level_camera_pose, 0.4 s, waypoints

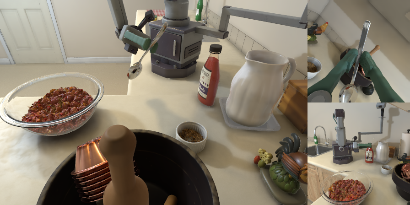R -10 176 498, 44 -10 -89, -80 -50 -33, 7. Camera 432, 0 59 81, 100 -1 0
R497544374544490411420450467007

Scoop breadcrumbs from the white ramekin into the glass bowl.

R516552361552496415417476450000
